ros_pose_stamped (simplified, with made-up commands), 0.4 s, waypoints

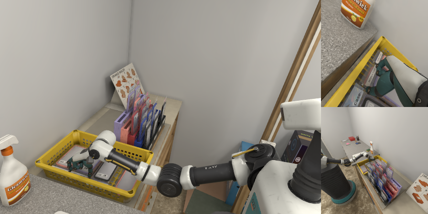R 695 -285 896, 0 0 -100, 100 -1 0, 50, tips 15 9 125, 21 42 63, 4 106 125, -10 38 59, -21 38 54. Base. Camera 316 398 1650, 9 -89 -45, -98 -17 13
pose: {position: {x: 0.6952, y: -0.2847, z: 0.8964}, orientation: {x: -0.711, y: -0.703, z: -0.001, w: 0.000}}
gripper: {position: 0.0501}
thumb: {thumb_x: 0.0154, thumb_y: 0.0092, thumb_z: 0.1245}
index: {index_x: 0.0206, index_y: 0.0423, index_z: 0.0634}
middle: {middle_x: 0.0038, middle_y: 0.1063, middle_z: 0.1255}
ring: {ring_x: -0.0103, ring_y: 0.0375, ring_z: 0.0588}
little: {little_x: -0.0214, little_y: 0.0376, little_z: 0.0542}
base: {forward: 0.0000, left: 0.0000, turn_left: 0.000}

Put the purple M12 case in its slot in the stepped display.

pose: {position: {x: 0.6971, y: -0.2851, z: 0.8872}, orientation: {x: -0.711, y: -0.703, z: -0.002, w: -0.002}}
gripper: {position: 0.0499}
thumb: {thumb_x: 0.0153, thumb_y: 0.0093, thumb_z: 0.1245}
index: {index_x: 0.0207, index_y: 0.0419, index_z: 0.0637}
middle: {middle_x: 0.0038, middle_y: 0.1061, middle_z: 0.1255}
ring: {ring_x: -0.0102, ring_y: 0.0378, ring_z: 0.0591}
little: {little_x: -0.0206, little_y: 0.0374, little_z: 0.0544}
